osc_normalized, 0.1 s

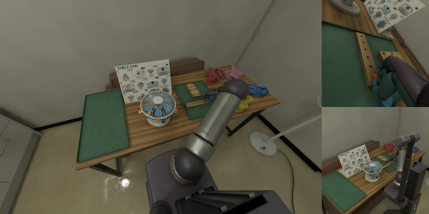R 474 -426 20, 2 2 -100, 71 71 3, 3, tips 18 33 106, 18 59 108, 7 43 70, -9 40 62, -21 39 56. Base. Camera 14 129 707, 59 -18 -79, -30 -95 0

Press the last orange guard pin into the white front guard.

[-0.003, 0.011, 0.068, 0.000, 0.000, 0.000, 1.00, 0.000, 0.000, 0.000, 0.000, 0.000, 0.000, 0.000, 0.000, -0.011, -0.003, -0.001, -0.008, -0.002, 0.004, -0.010, 0.000, 0.000, 0.000]
